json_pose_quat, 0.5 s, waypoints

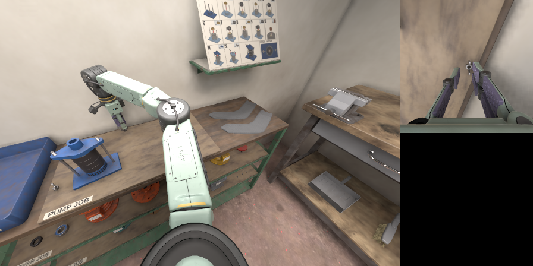R 805 339 63, 9 3 -100, 78 62 9, 26. Base. Camera 239 -7 487, 74 -7 -67, -9 -100 0
{"arm": {"position": [0.805, 0.339, 0.063], "rotation": [0.034, 0.433, 0.900, 0.035], "gripper": 0.026}, "base": [0.000, 0.000, 0.000]}

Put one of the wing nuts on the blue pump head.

{"arm": {"position": [0.813, 0.343, 0.034], "rotation": [0.034, 0.430, 0.902, 0.035]}}
